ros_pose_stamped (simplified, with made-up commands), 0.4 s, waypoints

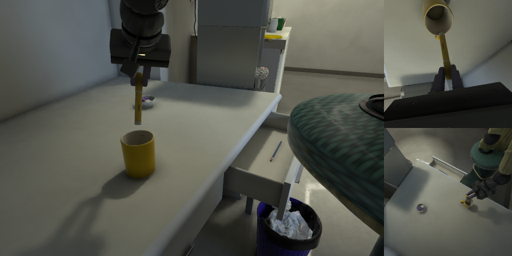R 427 352 975, 61 -4 -79, 22 97 12, 16. Camera -112 472 1124, 81 -38 -45, -43 -91 0
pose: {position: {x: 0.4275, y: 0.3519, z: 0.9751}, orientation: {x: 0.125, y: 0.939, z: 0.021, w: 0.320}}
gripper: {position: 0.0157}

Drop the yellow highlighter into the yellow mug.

pose: {position: {x: 0.4233, y: 0.3612, z: 0.9687}, orientation: {x: 0.113, y: 0.941, z: 0.016, w: 0.319}}
gripper: {position: 0.0001}
